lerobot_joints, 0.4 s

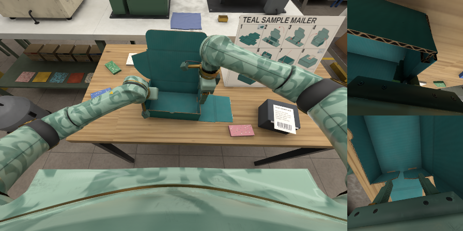R joints 67 29 -72 98 105 -118 14, 464 -120 936, 2 1 -100, 100 -1 2, 69. L joints 44 30 -64 108 49 -98 -89, 496 114 887, 55 -4 -84, 7 100 -1, 10. Torso joints 371. Base. Head 0 62. Camera 116 0 1389, 47 0 -88, 0 -100 0
{"right_j1.pos": 67.0, "right_j2.pos": 28.8, "right_j3.pos": -71.8, "right_j4.pos": 97.8, "right_j5.pos": 105.0, "right_j6.pos": -117.6, "right_j7.pos": 13.9, "right_grip.pos": 63, "left_j1.pos": 44.5, "left_j2.pos": 29.9, "left_j3.pos": -64.1, "left_j4.pos": 108.3, "left_j5.pos": 49.1, "left_j6.pos": -97.8, "left_j7.pos": -89.1, "left_grip.pos": 9, "t1.pos": 371.0, "forward.pos": 0.0, "left.pos": 0.0, "turn_left.pos": 0.0, "pan.pos": -0.1, "tilt.pos": 62.0}

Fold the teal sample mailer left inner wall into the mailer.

{"right_j1.pos": 66.5, "right_j2.pos": 28.5, "right_j3.pos": -71.8, "right_j4.pos": 96.9, "right_j5.pos": 104.7, "right_j6.pos": -117.3, "right_j7.pos": 13.2, "right_grip.pos": 63, "left_j1.pos": 43.4, "left_j2.pos": 29.9, "left_j3.pos": -65.2, "left_j4.pos": 106.9, "left_j5.pos": 44.7, "left_j6.pos": -94.1, "left_j7.pos": -89.7, "left_grip.pos": 8, "t1.pos": 369.5, "forward.pos": 0.0, "left.pos": 0.0, "turn_left.pos": 0.0, "pan.pos": -0.2, "tilt.pos": 61.9}
